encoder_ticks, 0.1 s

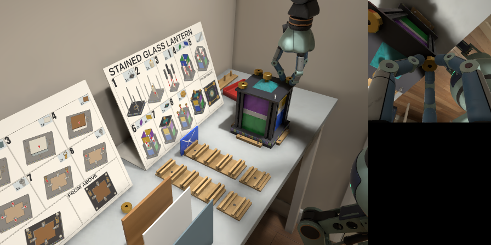R joints 18 -7 133 4 45 158, 274 -92 961, 0 0 -100, -100 -2 0, 21, tips 0 -18 147, 16 9 146, -16 10 146. Torso joints 216. Base. Camera 158 774 1396, 39 -71 -58, -89 -46 -3
2254,1966,3562,2096,2556,3843,21,0,-18,147,16,9,146,-16,10,146,216,0,0,2048

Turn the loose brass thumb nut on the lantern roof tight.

2254,1966,3562,2096,2556,3850,22,0,-20,147,18,9,146,-18,10,146,216,0,0,2048
